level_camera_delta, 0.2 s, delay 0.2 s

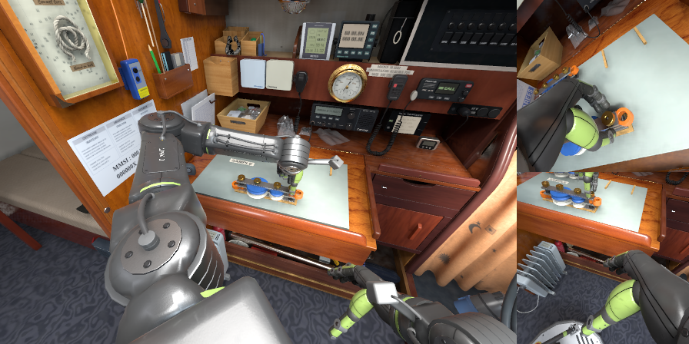R 155 463 165, -51 86 5, 29 12 95, 96, tips 15 -12 123, 21 106 124, 4 106 125, -13 107 122, -28 104 102. L 110 453 494, 0 100 2, -14 2 -99, 35, tips 15 -22 124, 24 -72 126, 6 -72 125, -10 -40 65, -21 -39 59. Base. Head 59 38. Camera 527, 0 62 78, 100 0 0

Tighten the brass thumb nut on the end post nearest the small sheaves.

R500500500 L502500501499482500496t500495500i500504499m500502499r500500501l500500501 B500500500
